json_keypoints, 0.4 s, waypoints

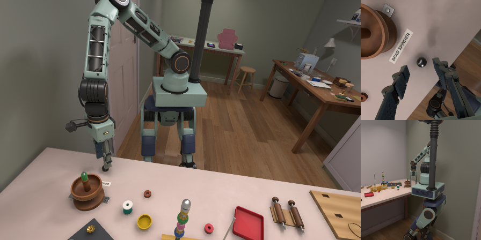R 379 -327 845, 1 -1 -100, -85 -53 0, 54. Base. Camera 915 -210 1389, -80 24 -55, 21 97 13
{"arm": {"points": [377.7, -325.1, 965.3, 410.5, -306.8, 845.4, 347.6, -346.4, 845.2]}, "base": [0.0, 0.0, 0.000]}

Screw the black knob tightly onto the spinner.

{"arm": {"points": [377.2, -325.5, 959.3, 408.7, -306.0, 839.3, 345.8, -345.5, 839.3]}, "base": [-0.1, 0.0, 0.000]}
